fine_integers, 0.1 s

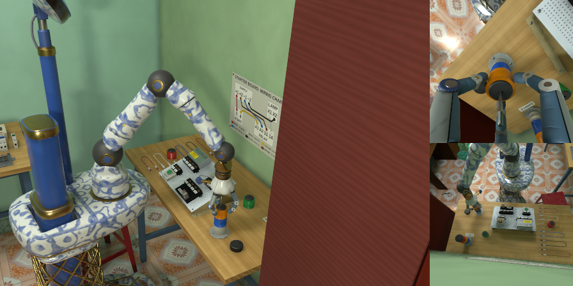R 364 -311 897, 0 0 -100, 98 18 0, 51, tips 0 -35 146, 28 16 146, -29 16 146. Base. Camera -466 -1269 1862, 56 68 -47, 79 -61 4
36389,-31123,89652,20058,24124,20,5132,0,-3488,14574,2843,1612,14565,-2916,1630,14551,0,0,0

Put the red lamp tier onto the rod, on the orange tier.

36386,-31132,89657,20060,24124,16,6389,0,-4017,14669,3406,2032,14662,-3479,1967,14648,-4,-14,0
